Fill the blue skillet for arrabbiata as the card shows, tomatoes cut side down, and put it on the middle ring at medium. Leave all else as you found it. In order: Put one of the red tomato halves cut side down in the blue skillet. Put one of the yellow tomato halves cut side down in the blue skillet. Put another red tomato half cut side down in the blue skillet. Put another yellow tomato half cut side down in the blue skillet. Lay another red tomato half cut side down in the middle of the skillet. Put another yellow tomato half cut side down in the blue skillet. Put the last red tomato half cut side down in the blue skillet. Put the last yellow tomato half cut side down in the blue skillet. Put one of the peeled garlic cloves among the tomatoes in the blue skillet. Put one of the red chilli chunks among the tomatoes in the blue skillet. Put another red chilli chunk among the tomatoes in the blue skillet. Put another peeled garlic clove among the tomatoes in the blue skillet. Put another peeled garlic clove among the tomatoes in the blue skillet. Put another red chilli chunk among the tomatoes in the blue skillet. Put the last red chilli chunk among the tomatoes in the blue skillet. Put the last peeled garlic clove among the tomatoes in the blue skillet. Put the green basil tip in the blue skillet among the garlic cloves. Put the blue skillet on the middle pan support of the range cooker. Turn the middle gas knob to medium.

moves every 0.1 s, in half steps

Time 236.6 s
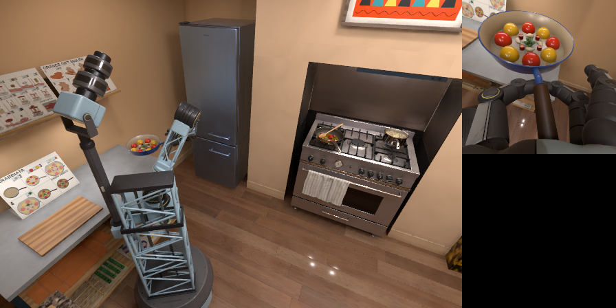C535 R370751643418550528525487596000t500488658i530595676m500506661r470595676e440640539

Re529514497 B500500416
R502494498e531512496 B500500415
Re529512495 B500500414
Re527514493 B500500414
Re527514491 B500500414
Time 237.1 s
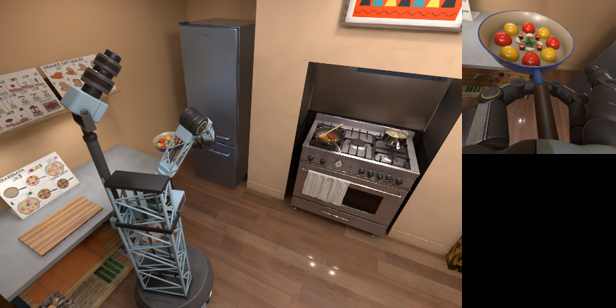C535 R416751640431550552554487583000t500488658i530595676m500506661r470595676e450640520

Re527514489 B500500415
Re528514487 B500500416
Re526514485 B500500416
Re526514483 B500500417
Re524514483 B500500419
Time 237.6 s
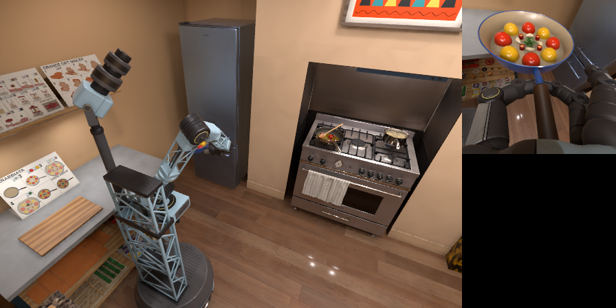C535 R459751624450550571576487563000t500488658i530595676m500506661r470595676e455640499

Re522514481 B500500421
Re522514481 B500500422
Re521514478 B500500424
Re519514478 B500500426
Re519514476 B500500429
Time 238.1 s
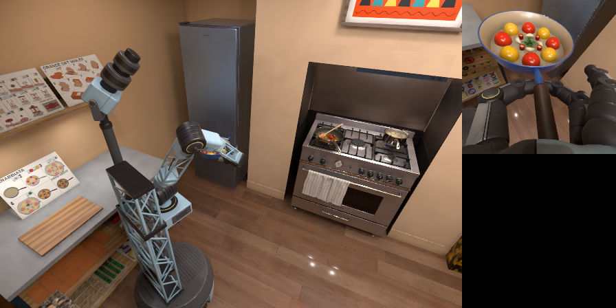C535 R491751598471550582591487540000t500488658i530595676m500506661r470595676e453640479

Re517514476 B500500432
R498496500509498507500e517512474 B500500435
Re517514474 B500500438
Re513514473 B500500441
Re511514473 B500500444
